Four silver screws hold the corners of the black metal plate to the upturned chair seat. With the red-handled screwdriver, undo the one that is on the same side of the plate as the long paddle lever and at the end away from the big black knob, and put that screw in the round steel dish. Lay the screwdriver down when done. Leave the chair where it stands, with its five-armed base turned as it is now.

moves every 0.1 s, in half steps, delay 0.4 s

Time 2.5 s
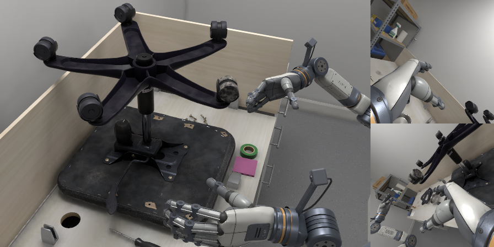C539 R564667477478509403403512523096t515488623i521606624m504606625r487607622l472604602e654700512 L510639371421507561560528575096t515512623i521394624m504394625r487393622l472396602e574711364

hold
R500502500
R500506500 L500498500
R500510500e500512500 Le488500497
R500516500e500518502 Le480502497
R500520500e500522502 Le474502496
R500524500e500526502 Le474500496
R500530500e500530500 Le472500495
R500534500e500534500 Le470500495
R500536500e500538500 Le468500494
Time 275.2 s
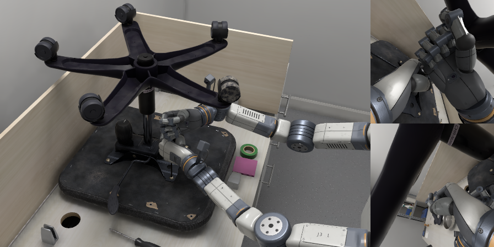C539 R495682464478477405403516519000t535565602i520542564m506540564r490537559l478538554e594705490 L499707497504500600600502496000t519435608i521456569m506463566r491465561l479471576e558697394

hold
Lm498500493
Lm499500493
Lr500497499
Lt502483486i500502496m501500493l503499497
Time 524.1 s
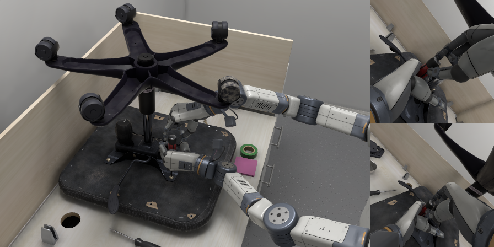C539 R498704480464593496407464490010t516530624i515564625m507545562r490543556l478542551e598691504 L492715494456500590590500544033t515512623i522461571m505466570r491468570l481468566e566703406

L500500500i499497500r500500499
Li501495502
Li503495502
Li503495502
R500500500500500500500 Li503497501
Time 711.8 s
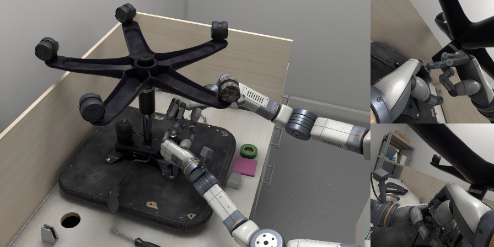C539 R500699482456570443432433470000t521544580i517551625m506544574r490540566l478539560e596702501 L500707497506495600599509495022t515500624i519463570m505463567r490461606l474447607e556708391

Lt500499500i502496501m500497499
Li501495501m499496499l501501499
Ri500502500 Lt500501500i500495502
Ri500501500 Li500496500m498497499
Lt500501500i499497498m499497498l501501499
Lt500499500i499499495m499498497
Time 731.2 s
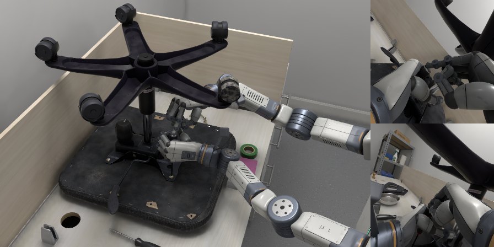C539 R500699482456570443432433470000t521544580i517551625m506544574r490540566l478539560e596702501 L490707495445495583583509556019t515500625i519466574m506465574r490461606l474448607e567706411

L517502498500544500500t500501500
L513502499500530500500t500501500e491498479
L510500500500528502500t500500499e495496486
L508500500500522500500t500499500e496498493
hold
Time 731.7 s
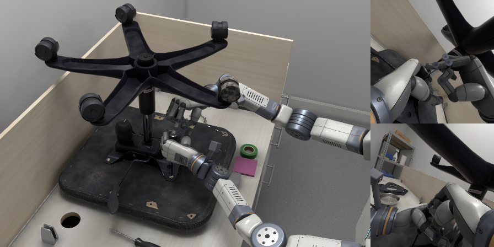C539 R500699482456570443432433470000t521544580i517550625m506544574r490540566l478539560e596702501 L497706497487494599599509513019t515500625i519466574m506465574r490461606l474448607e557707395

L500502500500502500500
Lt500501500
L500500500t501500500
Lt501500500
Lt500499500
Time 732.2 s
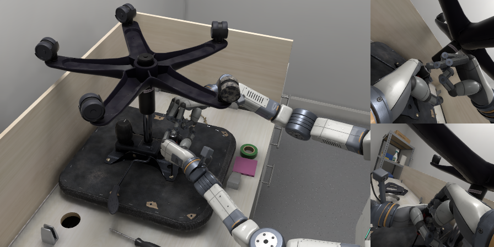C539 R500699482456570443432433470000t521544580i517550625m506544574r490540566l478539560e595703501 L500707497505495600599509496019t515500625i519466574m506465574r490461606l474448607e556707391

Ri499504500 Li500499497m500500495
Lt499500500
Li500498497m500499495
Li500498497m500498497
Li501498497m500498497
Li501498497m500498497
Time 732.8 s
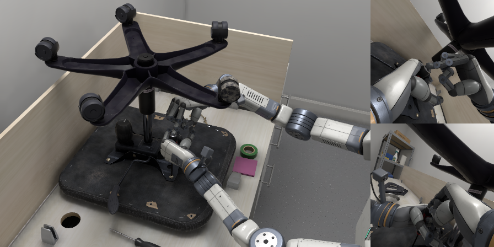C539 R500699482456570443432433470000t521544580i517550625m506544574r490540566l478539560e595703501 L500706497505495600599509495019t515499625i519465572m506465571r490461606l474448607e556707391

Li501498497m499498497
Lt500501500i500498497m499498497
Ri499502500 Lt500501500i500498497m499497498
Lt501500500i500498497m500497498l500500499
Lt500499500
Li500498498m501497499l499499499
Lt500502500i499498498
Ri500501500 L498500500500496500500t500502500m501497499
L494498499500486500500t500500499l501500501
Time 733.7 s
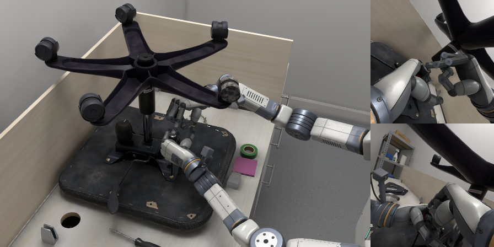C539 R500699482456570443432433470000t521544580i517551625m506544574r490540566l478539560e595703501 L500706497505495600599509496025t515501625i520460565m505461565r490461606l474448607e556707391

L490500500500476500500e506506510
L485500501500470502500e509506521
Ri500501500 L480500499500454502500
L472502495500436500500
Ri499500500 L475502494498436500500
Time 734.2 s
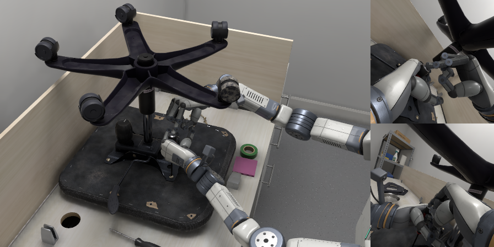C539 R500699482456570443432433470000t521544580i517551625m506544574r490540566l478539560e595703501 L499706497498495600600509503025t515501624i520460565m506461565r490461606l473447607e556707392

L481504493498448500500
L483504494500458500500
Ri500499499 L491502496500474500500
Ri500498499
Ri500498499 L498502500502498500500
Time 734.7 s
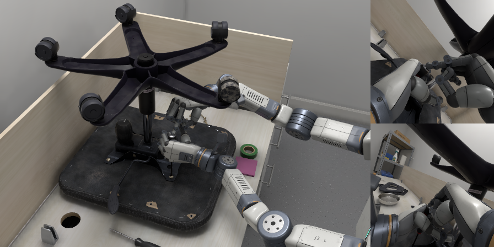C539 R500699482456570443432433470000t521544580i517551625m506544574r490540566l478539560e595702501 L492707496452495588587509548025t515500624i520460565m506461565r490461606l474447607e563708404

Ri500501500 L498502500
hold
Ri499502500 Li500502502m500502504l501501499
Ri499503500 Li500502503m500500506l502502499
Lt500499500i500502503m500499507
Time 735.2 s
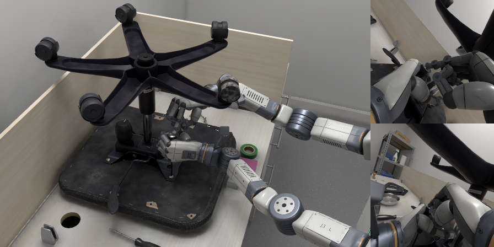C539 R500698482456570443432433470000t521544580i517549625m506544574r490540566l478539560e596702501 L489706494438495578578509562025t515500624i520460565m506461565r490461606l474447607e571705416

R498502500 Lt500500501i500501504m500499508
Ri499503501 Li500501504l501500500
Ri499504501 Lt500501500i500502503m500502503l500499500
Ri499503500 Lt500502500i499502502m500504500
R500502500 Lt500500499i499503501m500503498
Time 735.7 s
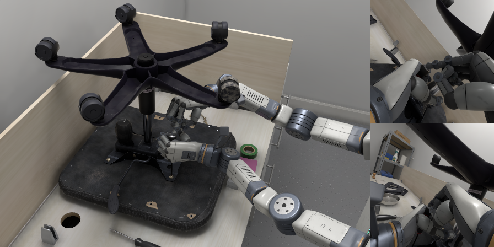C539 R500698482456570443432433470000t521544580i517549625m506544574r490540566l478539560e595702501 L489707494438495579578509562023t515500624i520462569m506461573r490461606l475449606e571705416

Lt500499500i499503501m500502498
Li499503500
Ri499504501 Lt500500501
Lt500501500i500500499
Lt501500500i501497499
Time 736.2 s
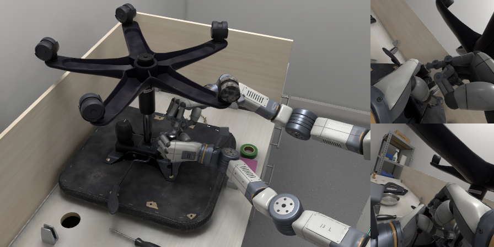C539 R500698482456570443432433470000t521544580i517549625m506544574r490540566l478539560e595702501 L489707494439495579578509562019t515500624i519466573m506465574r490461606l474448606e570705416

Lt500499500i501496500
L505500503500514500500i501496501
L511498507500530500500i501497501
L515498506500544502500e450514420
L523498508500562502500t500501500i500502500e448504409
L525498506500568500500i499505499e458498420
L522500501500550500500t500500499i498505499
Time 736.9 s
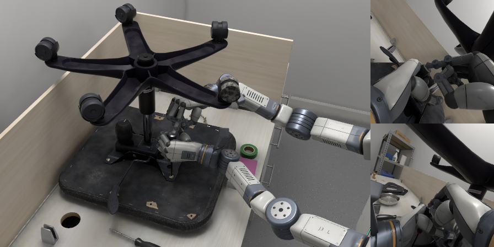C539 R500698482456570443432433470000t521544580i517550625m506544574r490540566l478539560e595702501 L491707495447495585584509553021t515500625i520462573m506465574r490461606l474448606e566707409

L516502502498534500500i497505498
Ri499503500 L512502501500528500500i497503498
L509502498500526500500i499500498e497502489
L506502499500516500500i501497499
L502500500t500500501i503495502
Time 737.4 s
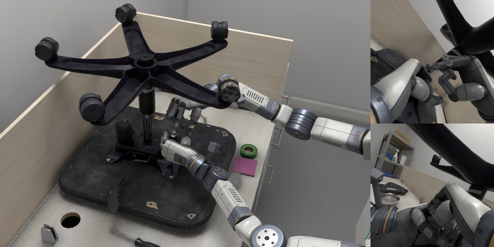C539 R500698482456570443432433470000t521544580i517550625m506544574r490540566l478539560e595702501 L498706497489494599599509511019t515500624i519466573m506465574r490461606l474448606e557708394

Ri499505501 Li503495502
L500500500500500500500i503495502
hold
Li501500500
Ri499503500 Li500501493m499500494
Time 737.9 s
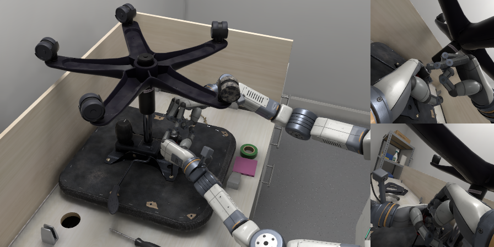C539 R500698482456570443432433470000t521544580i517549625m506544574r490540566l478539560e595702501 L500706497505494600599509496020t515500624i519465572m506465574r490461606l474448606e556708392

Ri499504501 Lt500502499i499501493
Lm499499495
Lt500500499m500498497
Ri499502500 Lt500499500m500498497
Lt500500501m501498497
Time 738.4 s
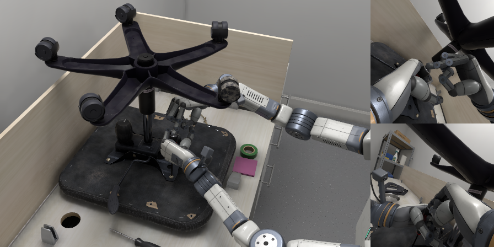C539 R500698482456570443432433470000t521544580i517550625m506544574r490540566l478539560e595702501 L500706497505494600599509496021t515499625i521462571m506465571r490461606l474448606e556708391

Ri500501500 Lt500500501
R500502500 Lm501498497
Lt500499500m500498497
hold
Ri499502500
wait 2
L496500499502490500500
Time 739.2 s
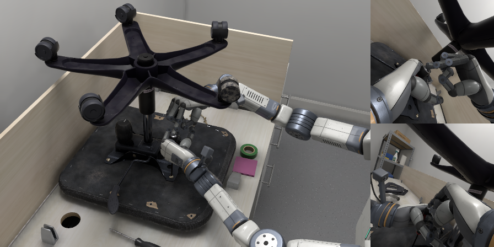C539 R500699482456570443432433470000t521544580i517551625m506544574r490540566l478539560e596702501 L500706497504494600599509496022t515500625i520463569m506464567r490461606l474448606e556708392

L490500500500478500500
L487502501500472500500
L484502500500460500500
L474502498500440500500
L472502495498434500500
L479504493500444500500
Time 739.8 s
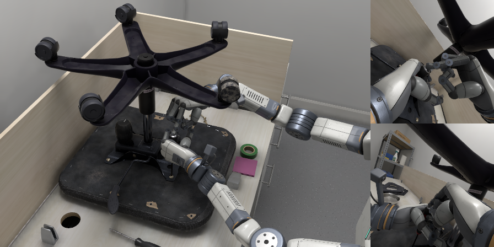C539 R500699482456570443432433470000t521544580i517551625m506544574r490540566l478539560e596702501 L498706497491494599599509509021t515500625i520463568m506464567r490461606l474448606e557708393

L483504492500454500500
L489502493500468498500
R498504500 L495502497502484499500
L498502500502496500500
hold
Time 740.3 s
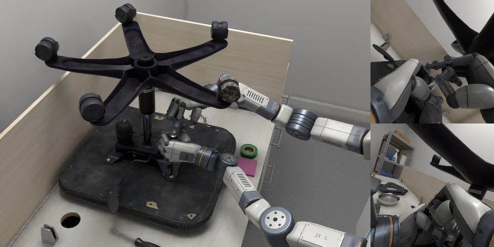C539 R500698482456570443432433470000t521544580i517550625m506544574r490540566l478539560e596702501 L491706495448495585585510553022t515500625i520463568m506464567r490461606l474448606e564707407

hold
Ri499504501 Lt500502500i500502503m500500506
Lm500499507
Lt500499500i500501504m500499508
Ri499503500 Lt500498500i500501504m500501505
Li500502503m500503502
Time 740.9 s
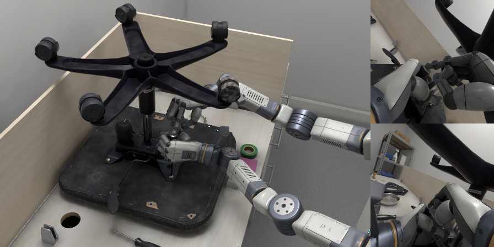C539 R500698482456570443432433470000t521544580i517549625m506544574r490540566l478539560e596702501 L489707494438495579578509562021t515500625i520463568m506464567r490461606l474448606e570705416

Lt500502500m500503500
Lt500502499m500501498
R499502498 Lt500500499
Lt500499500
Lt500501500i500499500
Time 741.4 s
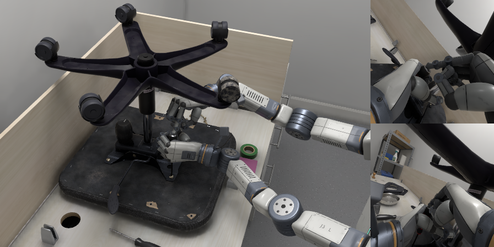C539 R500698482456570443432433470000t521544580i517550625m506544574r490540566l478539560e596702501 L489707494439495579578509561019t515499625i520466574m506465576r490461606l474448606e570705416

Lt500501500
Ri499504501 Lt500499500
L500500500500502500500
L505500503500516500500
L511498507500530500500e457514438
L517498506500548500500t500501500e448510417
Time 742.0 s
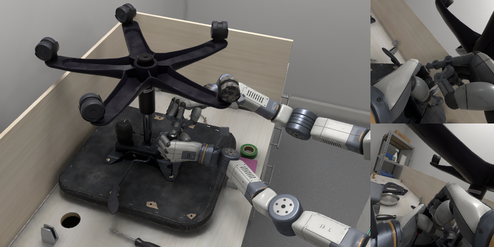C539 R500698482456570443432433470000t521544580i517549625m506544574r490540566l478539560e595702501 L489707494439495579579509561020t515501624i520466574m506465574r490461606l474448606e570705416

L525498508500566502500t500501500i499501500e450504410
L526500504500564500500
L520500501500546500500t500499500i498501500
Ri499502500 L515500499500532500500t500499500i499500499
R500504500 L511502498500526500500e494502484
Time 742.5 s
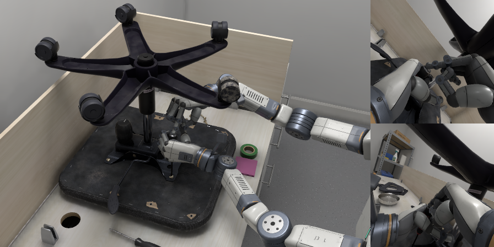C539 R500698482456570443432433470000t521544580i517551625m506544574r490540566l478539560e595702501 L494706497470494595595510530019t515500624i520466574m506465574r490461606l474448606e560708399

R500502500 L508502500500524500500t500501500i501499499e496498491
Ri499503500 L506502501500516500500t500501500i502499500
Ri500502500 Lt500501500i502499500
Lt500499500i501500501
L498500500500500500500t500499500i500500501
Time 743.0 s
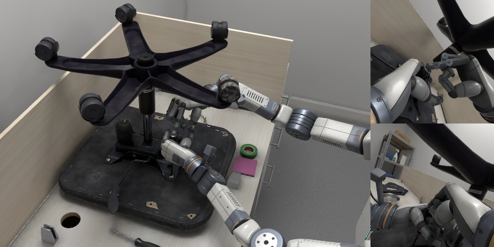C539 R500699482456570443432433470000t521544580i517550625m506544574r490540566l478539560e595702501 L500706497500494600600510500018t515499624i519466574m506465574r490461606l474448606e557708392

Ri499503500
Ri499503500 Lt500501500i499500500
Lt500501500i499499496m500499496
Ri499503500 Lt500501500m500499495
Ri499504500 Lt500499500i500499496m500499495
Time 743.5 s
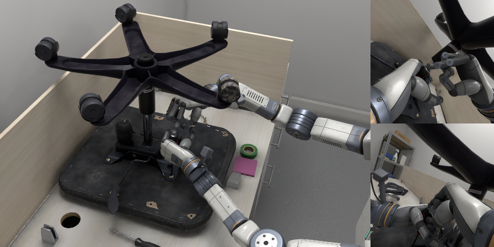C539 R500698482456570443432433470000t521544580i517549625m506544574r490540566l478539560e596702501 L500707497505495600599509495019t515499624i520465574m506465574r490461606l474448606e556708391

L500500500i500498497m500498496
Lm499498496
Lt500501500i500498498m499498496
Lt500501500i501498498m499498496
Ri499503500 Li501498498m499498496
Li501498498m500498497
Lt500499500i501498498m501497498
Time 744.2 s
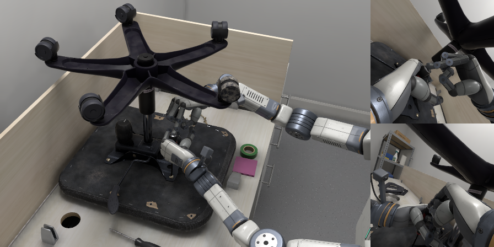C539 R500698482456570443432433470000t521544580i517550625m506544574r490540566l478539560e596702501 L500706497505495600599509495021t515499625i520463568m505463567r490461606l474448606e556708392

Lt500501500i500498498l500500501
Li500498497m501496499
Lt500499500i499498497
Lt500499500i499498497
L496498499500492500500
Ri500501500 L492498500502480500500
L492500500500474500500
L487500501500470502500
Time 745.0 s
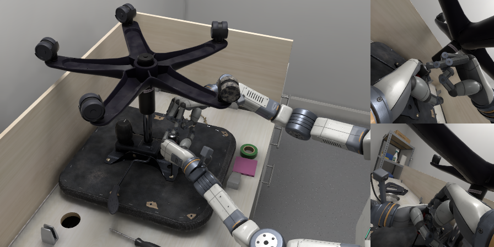C539 R500699482456570443432433470000t521544580i517551625m506544574r490540566l478539560e595702501 L500707497505495600599509495025t515500625i520460565m506461565r490461606l474448607e556708392

L480500499500452502500
L472502495500434500500
Ri499502500 L475502494499438498500
L481502493498450500500
L485502494500460500500
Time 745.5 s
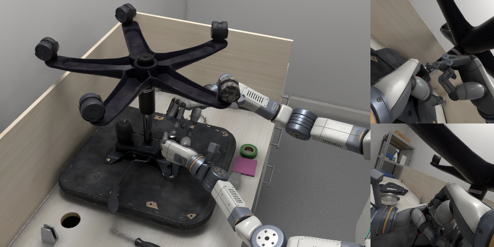C539 R500698482456570443432433470000t521544580i517550625m506544574r490540566l478539560e595702501 L497706497483494598598510518025t515500625i520460565m506461565r490461606l474448608e557708394

L491502496500476500500
Ri499503500
hold
L500502500
Ri499503500
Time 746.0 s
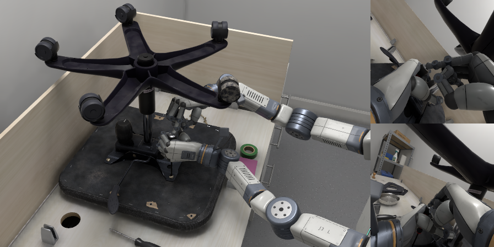C539 R500698482456570443432433470000t521544580i517549625m506544574r490540566l478539560e596702501 L490706495440495580579509560025t515500625i520459565m506460565r490461606l474448608e569706414

Ri499504500
Li500502503m500501505l501500499
Lm500500507
Lt500504499i500502503m500499507l502499499
Lt500503499i500501503m500499507
Lt500499500i500502503m500501505l501500500
Lt500498500i500502503m500503502
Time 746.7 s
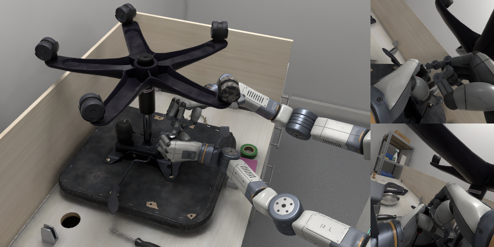C539 R500698482456570443432433470000t521544580i517550625m506544574r490540566l478539560e596702501 L489707494438495579578509562024t515500625i520461566m506461567r490461606l474448607e570705416

Lt500501500i499502502m500504500l500501500
Ri499504501 Lt500502500i499503501m500503498
Lt500499500
Ri499505501 Li499503501
Li499502502
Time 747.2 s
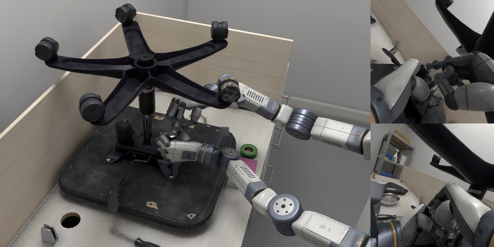C539 R500698482456570443432433470000t521544580i517550625m506544574r490540566l478539560e596702501 L489707494439495579578509561022t515500624i520463571m506462575r490461606l474447607e570705416

Lt500501500i499502503
Lt500501500i500500503
R499504498 L501500502500502500500t500499500i501498502
L505500503500516500500t500499500i502496500
R499502498 L511498505500532500500
L517498506502548500500i502498498e450516418
L525496508501564502500i500500496e452504412
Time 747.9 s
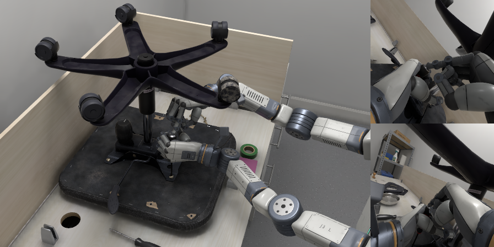C539 R500698482456570443432433470000t521544580i517551625m506544574r490540566l478539560e596702501 L489707494439495579579509561020t515501624i518467576m506465574r490461606l474448607e570705415

L525498506500564502500i499502495
Ri499503500 L518502500498546500500i497504496
L514502501498532500500i496504498
R498504500 L512500501500526500500i497503500e496502485
L511502498500524500500t500501500i499501503e497500487
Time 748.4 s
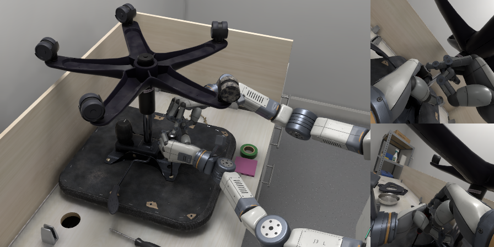C539 R500699482456570443432433470000t521544580i517551625m506544574r490540566l478539560e595702501 L495706497476494597596510525020t515500624i520464573m506465574r490461606l474448607e558708396

Ri499505501 L506502499500516500500t500501500i501499506
Lt500499500i503498506
Lt500499500i503497504
Ri499505501 Li503495501
R500502498 L500500500500500500500i502497499
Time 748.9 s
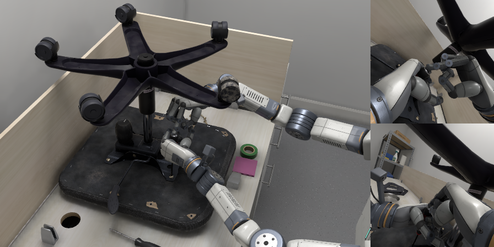C539 R500698482456570443432433470000t521544580i517549625m506544574r490540566l478539560e595702501 L500706497504495600599510497019t515500624i517468572m506465574r490461606l474448607e556708391

Li501499496m499500494
Ri499503500 Li499501493
R498502500 Lm500499495
Li498500494m500498496
Li498500494m500498496
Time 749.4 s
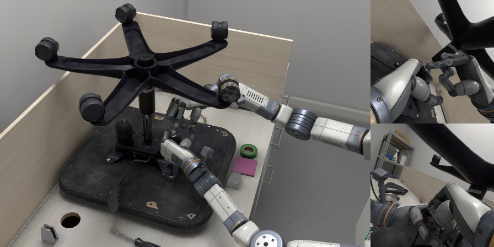C539 R500699482456570443432433470000t521544580i517551625m506544574r490540566l478539560e596702501 L500706497505495600599509495021t515500624i521463576m506465574r490461606l474448607e556709391

Li498500494m500498496
Lt500501500i499499495m500498496
Li500498496
Ri499502500 Lt500500501i502498498m500497498
hold
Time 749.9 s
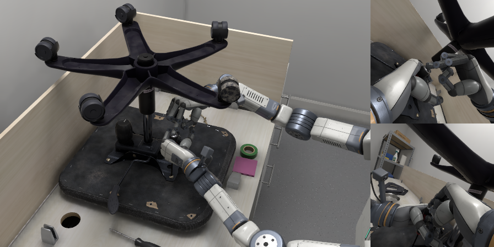C539 R500699482456570443432433470000t521544580i517551625m506544574r490540566l478539560e595702501 L500706497505495600599509495020t515500624i519464568m505464568r490461606l474448607e557708391

hold
hold
hold
hold
L494500499500488500500
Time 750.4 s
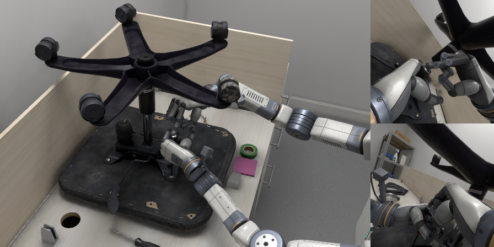C539 R500699482456570443432433470000t521544580i517551625m506544574r490540566l478539560e595702501 L500706497505495600599509496021t515500625i520463567m505464567r490461606l474448607e557708391

Ri500501500 L490500500500478500500
L489500503500474500500
L485500503500464500500
L476502498500444500500
R500504500 L472502495498434500500
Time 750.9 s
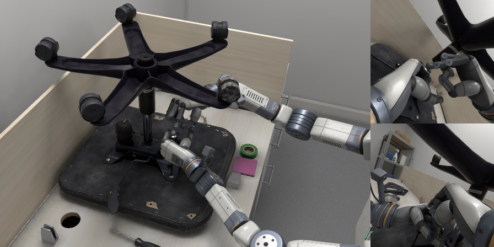C539 R500699482456570443432433470000t521544580i517551625m506544574r490540566l478539560e595702501 L499706496499494600600509501021t515500625i520463567m505463567r490461606l474448607e557709391

L477504494498442500500
R500502500 L481504493500452500500
L487502495500464500500
Ri499502500 L495502497500482500500
hold
